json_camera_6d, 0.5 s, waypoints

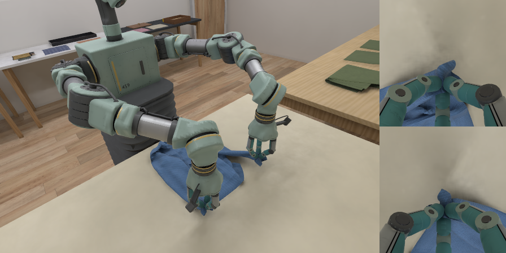R 46 219 595, 8 80 59, -61 -43 66, 3, tips 0 -7 148, 9 7 148, -8 6 148. L 244 96 735, 8 80 59, 73 36 -58, 3, tips 0 9 147, 9 -5 147, -8 -5 147. Base. Camera 601, -8 -80 -59
{"right": {"position": [0.046, 0.219, 0.595], "rotation": [-0.789, 0.414, -0.455, -0.610, -0.432, 0.664], "gripper": 0.003, "thumb": [0.000, -0.007, 0.148], "index": [0.009, 0.007, 0.148], "middle": [-0.008, 0.006, 0.148]}, "left": {"position": [0.244, 0.096, 0.735], "rotation": [0.674, -0.480, 0.562, 0.735, 0.356, -0.578], "gripper": 0.003, "thumb": [0.000, 0.009, 0.147], "index": [0.009, -0.005, 0.147], "middle": [-0.008, -0.005, 0.147]}, "base": [0.000, 0.000, 0.000]}

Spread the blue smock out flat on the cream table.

{"right": {"position": [-0.007, 0.218, 0.563], "rotation": [-0.860, 0.355, -0.367, -0.505, -0.483, 0.715], "gripper": 0.028, "thumb": [0.000, 0.019, 0.131], "index": [-0.020, -0.012, 0.124], "middle": [0.021, -0.012, 0.124]}, "left": {"position": [0.265, 0.046, 0.754], "rotation": [0.554, -0.528, 0.644, 0.829, 0.280, -0.484], "gripper": 0.027, "thumb": [0.000, -0.014, 0.132], "index": [-0.023, 0.013, 0.123], "middle": [0.021, 0.013, 0.123]}, "base": [0.000, 0.000, 0.000]}
